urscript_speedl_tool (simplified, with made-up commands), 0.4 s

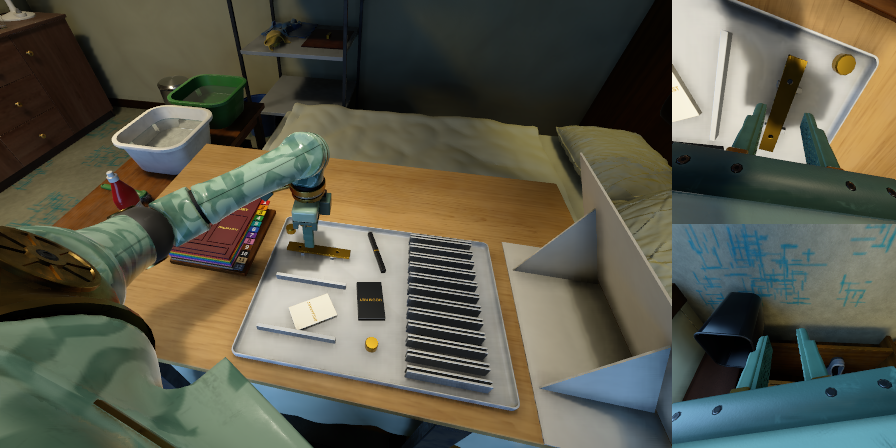R 313 906 -397, 38 91 -18, 4 18 98, 30. L -56 515 467, -1 100 0, 10 0 100, 40. Base. Head 39 46. Camera 1362, 0 72 70, 100 0 0

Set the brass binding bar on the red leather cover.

right: speedl(in_tool([0.000, 0.000, 0.000, 0.00, 0.00, 0.00]), a=5)
right: rq_move(186)
left: speedl(in_tool([-0.031, -0.004, 0.003, 0.01, 0.00, 0.18]), a=5)
left: rq_move(161)
set_base([0.000, 0.000, 0.000])
set_head([0.00, 0.00])
